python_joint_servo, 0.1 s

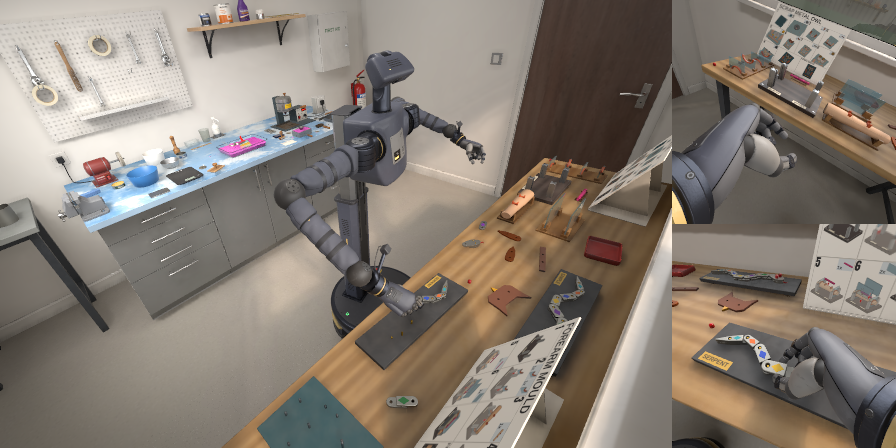R joints 86 105 -122 98 155 -23 -37, 384 -498 33, 15 57 -81, 97 -25 0, 8, tips 16 31 124, 16 64 125, 7 45 63, -10 43 56, -22 42 51. L joints 98 124 -125 115 138 -20 -8, 359 459 101, 39 -69 -61, -86 -50 1, 15, tips 15 -26 124, 15 -68 126, 7 -43 74, -10 -40 66, -21 -39 60. Torso joints 730. Base. Camera 601 -1178 824, -47 68 -56, 85 52 -9
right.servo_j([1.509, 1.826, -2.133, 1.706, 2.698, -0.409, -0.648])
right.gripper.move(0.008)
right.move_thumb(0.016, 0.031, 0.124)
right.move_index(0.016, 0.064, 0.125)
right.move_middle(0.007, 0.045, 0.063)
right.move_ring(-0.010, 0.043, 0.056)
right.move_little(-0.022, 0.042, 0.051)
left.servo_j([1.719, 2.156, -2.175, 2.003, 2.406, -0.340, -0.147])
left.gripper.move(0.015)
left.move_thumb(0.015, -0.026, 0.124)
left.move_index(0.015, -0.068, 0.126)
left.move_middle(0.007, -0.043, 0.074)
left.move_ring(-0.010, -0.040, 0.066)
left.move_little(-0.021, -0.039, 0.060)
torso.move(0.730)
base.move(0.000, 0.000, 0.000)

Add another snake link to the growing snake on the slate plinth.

right.servo_j([1.521, 1.820, -2.152, 1.702, 2.711, -0.403, -0.664])
right.gripper.move(0.000)
right.move_thumb(0.016, 0.043, 0.120)
right.move_index(0.017, 0.053, 0.122)
right.move_middle(0.007, 0.044, 0.063)
right.move_ring(-0.011, 0.043, 0.056)
left.servo_j([1.720, 2.156, -2.175, 2.002, 2.407, -0.341, -0.147])
left.move_middle(0.007, -0.043, 0.073)
left.move_little(-0.022, -0.039, 0.059)
